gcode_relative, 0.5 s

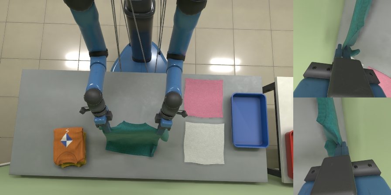R 574 -130 322, 60 19 -78, 79 1 61, 3. L 577 129 322, 60 -20 -78, -80 -6 -60, 6. Base. Camera 600 58 1452, -17 0 -99, -3 100 1

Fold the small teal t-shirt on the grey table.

T1 G91 G1 X-77.4 Y0.9 Z-68.2 A1.4 B0.8 C0.5 S2.4
T2 G91 G1 X-77.3 Y0.8 Z-68.1 A-1.4 B0.9 C-0.6 S4.1
